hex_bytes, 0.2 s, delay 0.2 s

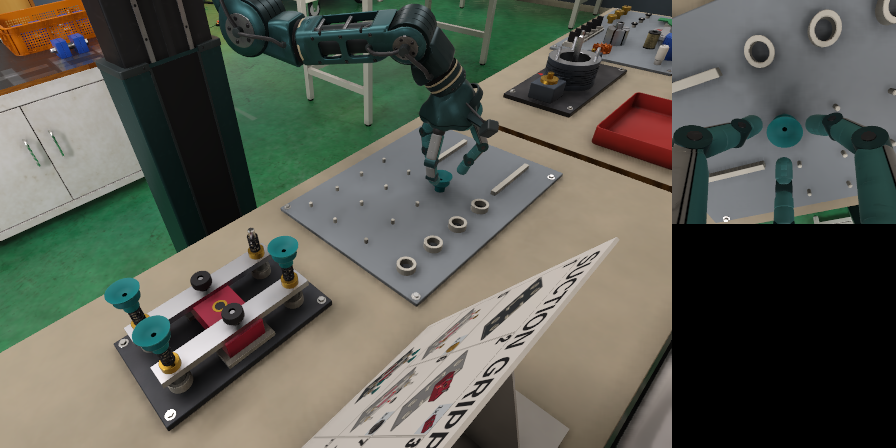R 168 442 651, 0 100 0, -100 0 7, 49, tips 0 -33 152, 29 17 153, -28 16 152. Base. Camera 1350, -4 66 75, 100 6 0

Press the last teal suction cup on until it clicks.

7FF7FD846800800800AA0800800800800800800800800800800800800
